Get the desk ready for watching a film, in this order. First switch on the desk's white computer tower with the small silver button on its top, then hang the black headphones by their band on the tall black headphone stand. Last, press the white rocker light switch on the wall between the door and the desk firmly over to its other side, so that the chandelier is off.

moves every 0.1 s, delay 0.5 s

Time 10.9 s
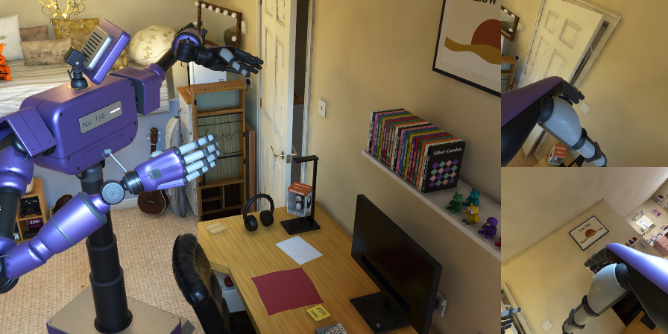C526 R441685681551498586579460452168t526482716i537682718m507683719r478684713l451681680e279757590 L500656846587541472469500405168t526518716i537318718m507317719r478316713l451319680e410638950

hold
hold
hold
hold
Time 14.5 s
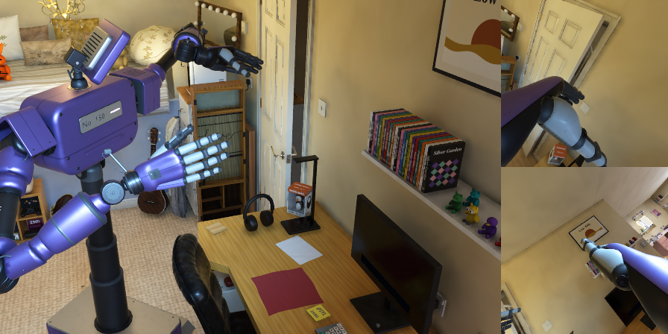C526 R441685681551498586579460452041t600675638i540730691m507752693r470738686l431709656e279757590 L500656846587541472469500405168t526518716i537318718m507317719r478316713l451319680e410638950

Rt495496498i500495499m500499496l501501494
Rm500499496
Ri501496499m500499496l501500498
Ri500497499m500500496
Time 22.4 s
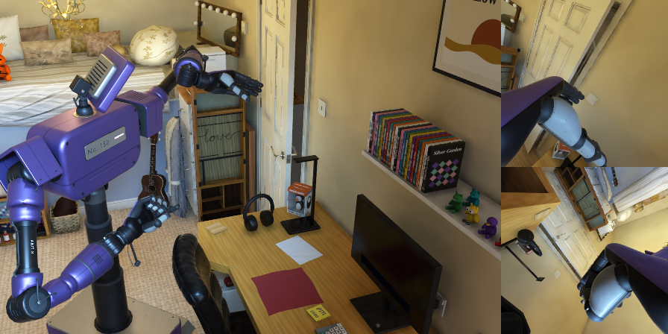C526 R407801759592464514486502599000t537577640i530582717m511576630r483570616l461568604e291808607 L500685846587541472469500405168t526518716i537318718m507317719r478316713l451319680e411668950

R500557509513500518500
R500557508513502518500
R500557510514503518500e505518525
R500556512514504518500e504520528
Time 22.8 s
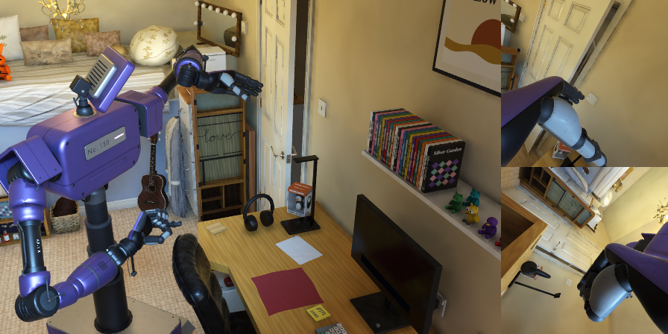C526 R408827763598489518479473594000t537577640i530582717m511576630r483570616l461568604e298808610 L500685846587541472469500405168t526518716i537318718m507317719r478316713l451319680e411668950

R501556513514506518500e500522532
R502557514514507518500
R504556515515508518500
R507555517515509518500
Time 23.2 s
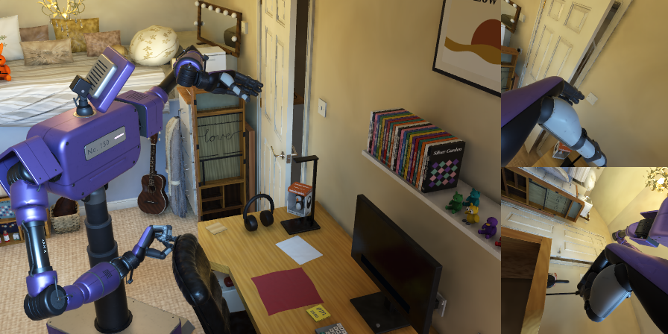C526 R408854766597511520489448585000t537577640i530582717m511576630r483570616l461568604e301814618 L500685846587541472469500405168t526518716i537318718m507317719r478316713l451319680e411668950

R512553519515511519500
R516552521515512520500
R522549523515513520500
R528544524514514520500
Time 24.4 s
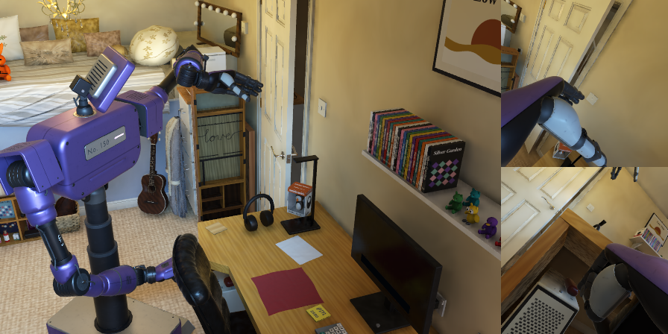C526 R427924790573566518563425517000t537577640i530582717m511576630r483570616l461568604e304840679 L500685846587541472469500405168t526518716i537318718m507317719r478316713l451319680e411668949

hold
hold
hold
hold
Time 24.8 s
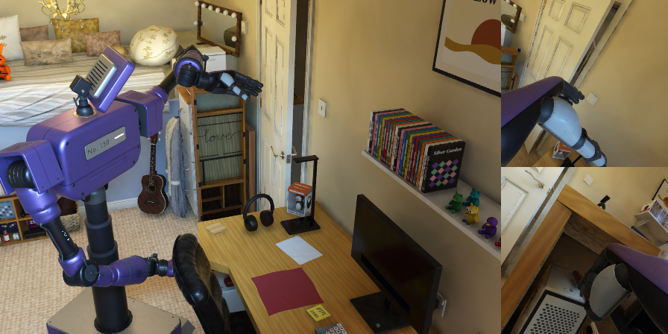C526 R437930798563576518577436504000t537577640i530582717m511576630r483570616l461568604e308839693 L500685846587541472469500405168t526518716i537318718m507317719r478316713l451319680e411668949

hold
hold
hold
hold
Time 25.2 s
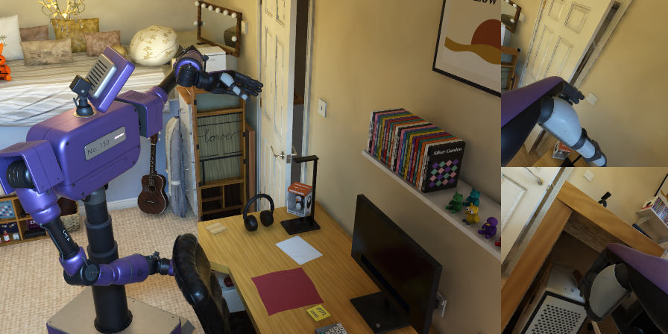C526 R438930798562577517578437504000t537577640i530582717m511576630r483570616l461568604e308839694 L500685846587541472469500405168t526518716i537318718m507317719r478316713l451319680e411668950

hold
hold
hold
hold
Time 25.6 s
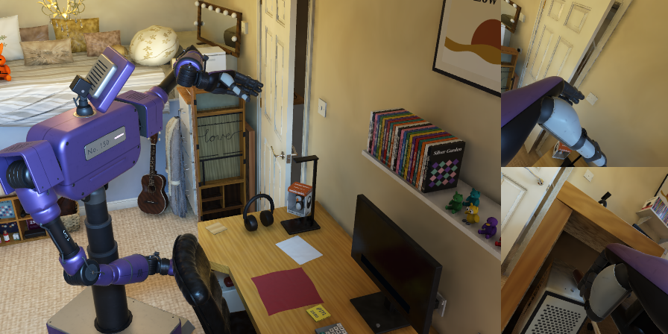C526 R438930798562577517577437504000t537577640i530582717m511576630r483570616l461568604e308839694 L500685846587541472469500405168t526518716i537318718m507317719r478316713l451319680e411668950

hold
hold
hold
hold
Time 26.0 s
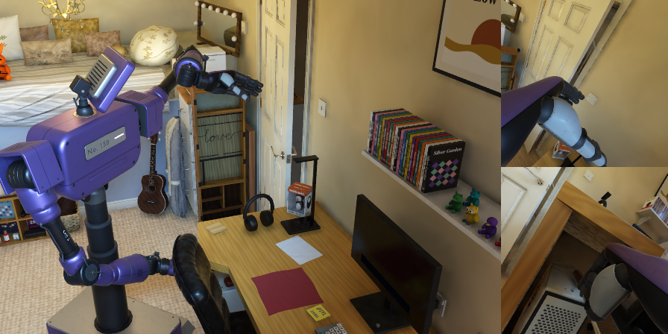C526 R438930798562577517577437504000t537577640i530582717m511576630r483570616l461568604e308839694 L500685846587541472469500405168t526518716i537318718m507317719r478316713l451319680e411668950

hold
hold
hold
hold
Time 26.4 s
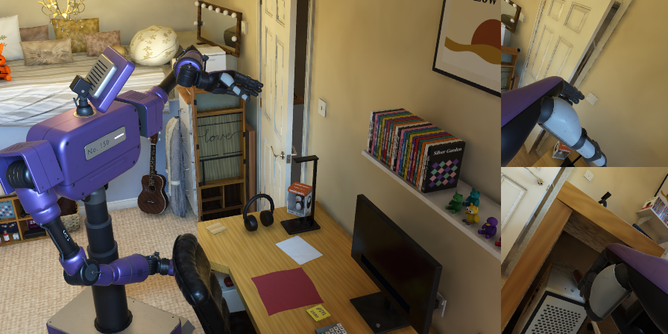C526 R438930798562577517577437504000t537577640i530582717m511576630r483570616l461568604e308839694 L500685846587541472469500405168t526518716i537318718m507317719r478316713l451319680e411668950

hold
hold
hold
hold
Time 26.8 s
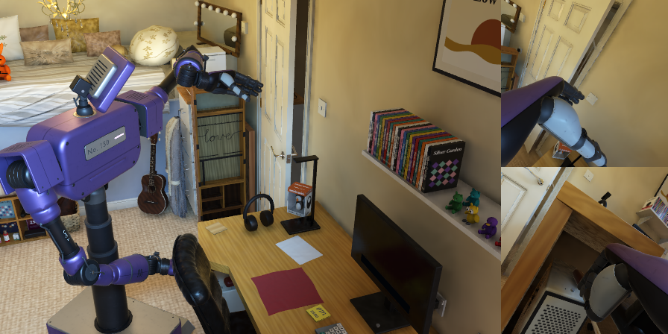C526 R438930798562577517577437504000t537577640i530582717m511576630r483570616l461568604e308839694 L500685846587541472469500405168t526518716i537318718m507317719r478316713l451319680e411668950

hold
hold
hold
hold
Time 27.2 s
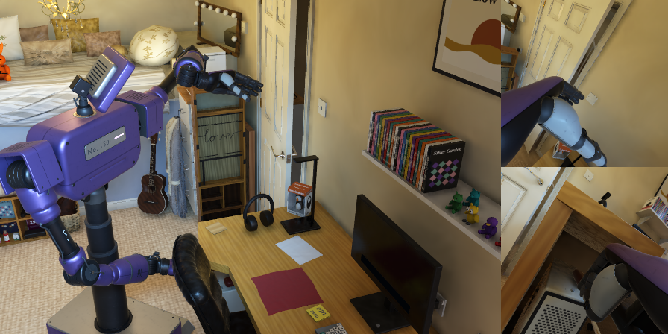C526 R438930798562577517577437504000t537577640i530582717m511576630r483570616l461568604e308839694 L500685846587541472469500405168t526518716i537318718m507317719r478316713l451319680e411668950

hold
hold
hold
hold
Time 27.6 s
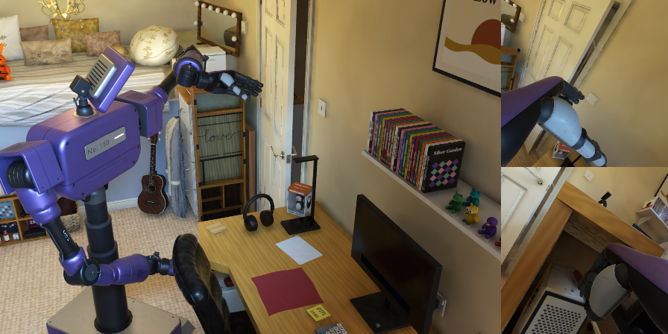C526 R438930798562577517577437504000t537577640i530582717m511576630r483570616l461568604e308839694 L500685846587541472469500405168t526518716i537318718m507317719r478316713l451319680e411668950

hold
hold
hold
hold
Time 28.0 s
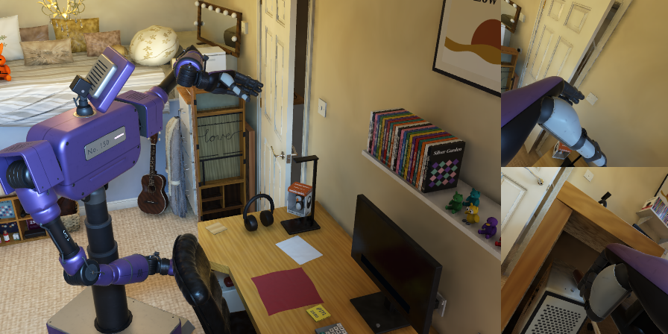C526 R438930798562577517577437504000t537577640i530582717m511576630r483570616l461568604e308839694 L500685846587541472469500405168t526518716i537318718m507317719r478316713l451319680e411668950

hold
hold
hold
hold
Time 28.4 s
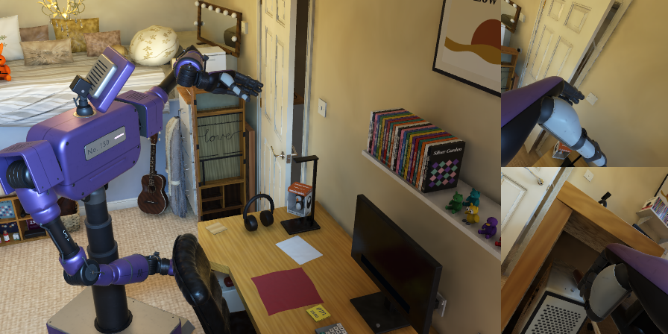C526 R438930798562577517577437504000t537577640i530582717m511576630r483570616l461568604e308839694 L500685846587541472469500405168t526518716i537318718m507317719r478316713l451319680e411668950

hold
hold
hold
hold
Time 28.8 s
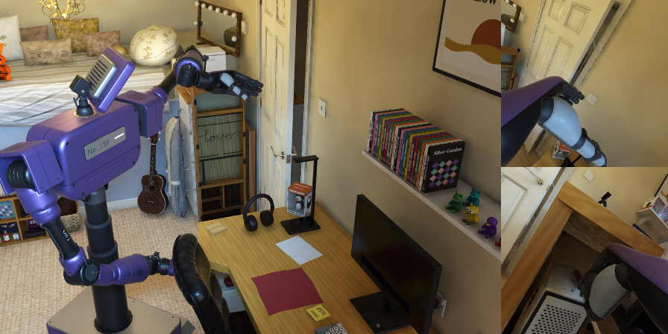C526 R438930798562577517577437504000t537577640i530582717m511576630r483570616l461568604e308839694 L500685846587541472469500405168t526518716i537318718m507317719r478316713l451319680e411668950

hold
hold
hold
hold
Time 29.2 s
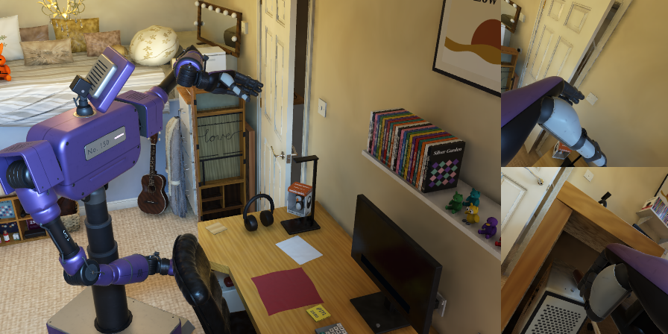C526 R438930798562577517577437504000t537577640i530582717m511576630r483570616l461568604e308839694 L500685846587541472469500405168t526518716i537318718m507317719r478316713l451319680e411668950

hold
hold
hold
hold
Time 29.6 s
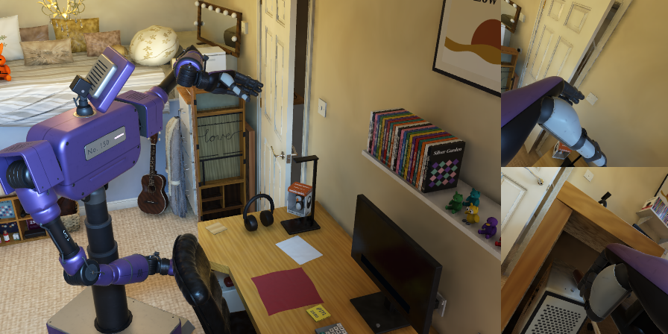C526 R438930798562577517577437504000t537577640i530582717m511576630r483570616l461568604e308839694 L500685846587541472469500405168t526518716i537318718m507317719r478316713l451319680e411668950

hold
hold
hold
hold
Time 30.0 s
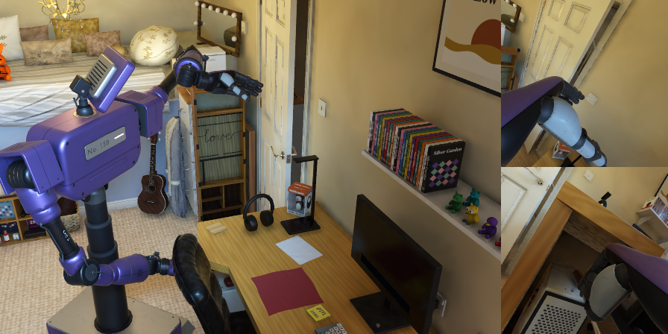C526 R438930798562577517577437504000t537577640i530582717m511576630r483570616l461568604e308839694 L500685846587541472469500405168t526518716i537318718m507317719r478316713l451319680e411668950

hold
hold
hold
hold
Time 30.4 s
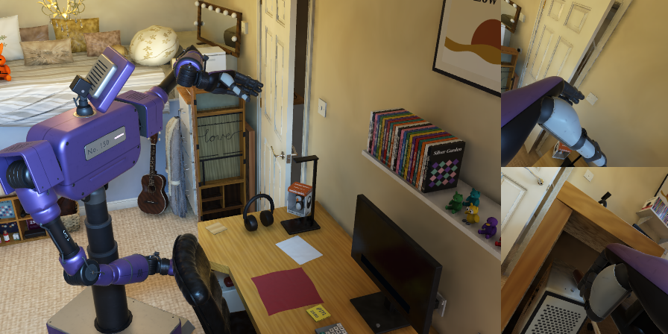C526 R438930798562577517577437504000t537577640i530582717m511576630r483570616l461568604e308839694 L500685846587541472469500405168t526518716i537318718m507317719r478316713l451319680e411668950

hold
hold
hold
hold
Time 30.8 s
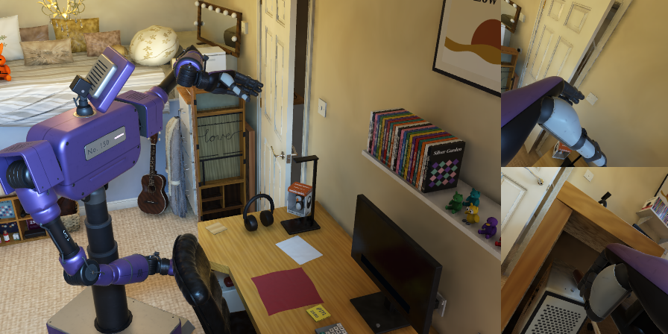C526 R438930798562577517577437504000t537577640i530582717m511576630r483570616l461568604e308839694 L500685846587541472469500405168t526518716i537318718m507317719r478316713l451319680e411668950

hold
hold
hold
hold
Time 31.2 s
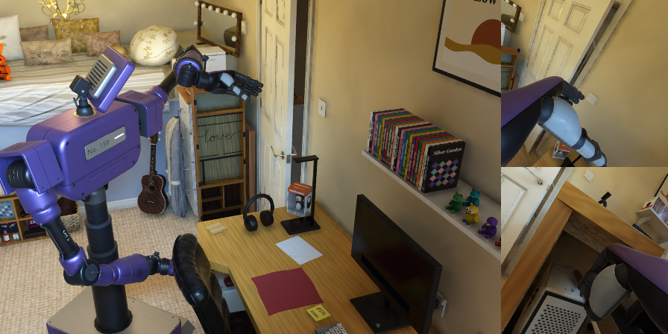C526 R438930798562577517577437504000t537577640i530582717m511576630r483570616l461568604e308839694 L500685846587541472469500405168t526518716i537318718m507317719r478316713l451319680e411668950

hold
hold
hold
hold
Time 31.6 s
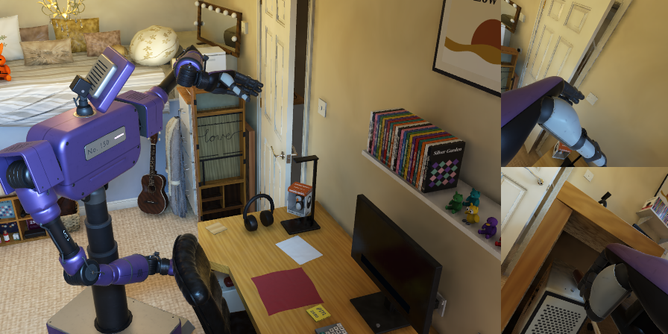C526 R438930798562577517577437504000t537577640i530582717m511576630r483570616l461568604e308839694 L500685846587541472469500405168t526518716i537318718m507317719r478316713l451319680e411668950

hold
hold
hold
hold
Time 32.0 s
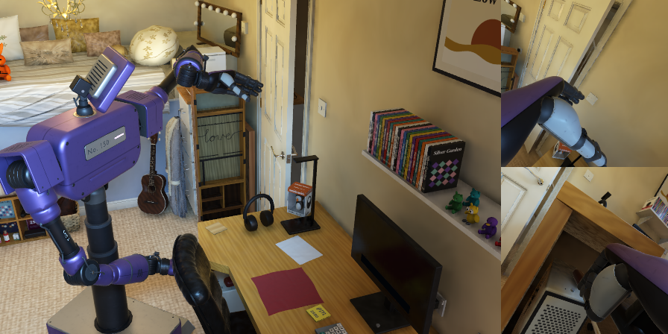C526 R438930798562577517577437504000t537577640i530582717m511576630r483570616l461568604e308839694 L500685846587541472469500405168t526518716i537318718m507317719r478316713l451319680e411668950

hold
hold
hold
hold
